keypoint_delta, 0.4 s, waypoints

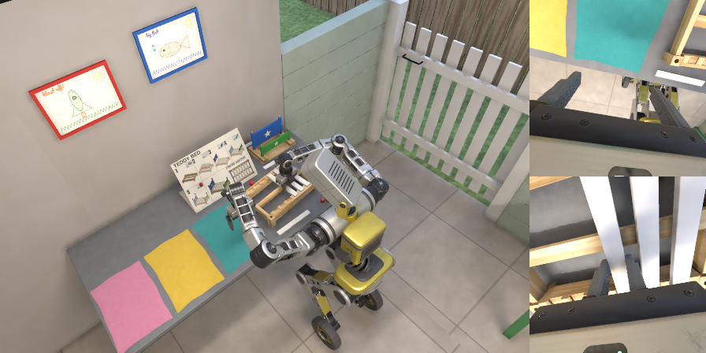R 4 1529 1267, 1 100 0, 72 0 70, 25. L -199 1358 950, 0 100 0, 78 0 62, 110. Base. Camera 1606, -6 75 66, 100 7 0

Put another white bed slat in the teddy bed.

R500500500493500493507500507 L500499501 B500500500
